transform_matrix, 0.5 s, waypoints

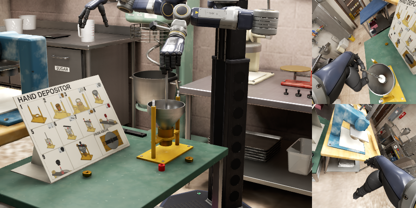R 483 -238 1197, 0 0 -100, 100 0 0, 96, tips 15 -12 123, 21 106 124, 4 106 125, -13 107 122, -28 104 102. L 447 406 1076, 4 4 -100, -72 -69 -6, 1, tips 17 -35 106, 19 -55 108, 6 -45 63, -10 -42 56, -22 -42 50. Base. Camera 1233 1873 1419, -44 -86 -26, -89 45 0
right matrix: 0.002 1.000 0.003 0.483 1.000 -0.002 -0.001 -0.238 -0.001 0.003 -1.000 1.197; gripper: 0.096; thumb: 0.015 -0.012 0.123; index: 0.021 0.106 0.124; middle: 0.004 0.106 0.125; ring: -0.013 0.107 0.122; little: -0.028 0.104 0.102
left matrix: 0.695 -0.718 0.042 0.447 -0.719 -0.693 0.038 0.406 0.002 -0.056 -0.998 1.076; gripper: 0.001; thumb: 0.017 -0.035 0.106; index: 0.019 -0.055 0.108; middle: 0.006 -0.045 0.063; ring: -0.010 -0.042 0.056; little: -0.022 -0.042 0.050
base: 0.000 0.000 0.000

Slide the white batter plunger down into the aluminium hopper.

right matrix: 0.002 1.000 0.003 0.483 1.000 -0.002 0.000 -0.238 0.000 0.003 -1.000 1.197
left matrix: 0.695 -0.718 0.041 0.447 -0.719 -0.694 0.038 0.407 0.001 -0.056 -0.998 1.051; gripper: 0.000; thumb: 0.018 -0.039 0.105; index: 0.020 -0.051 0.105; ring: -0.010 -0.042 0.057
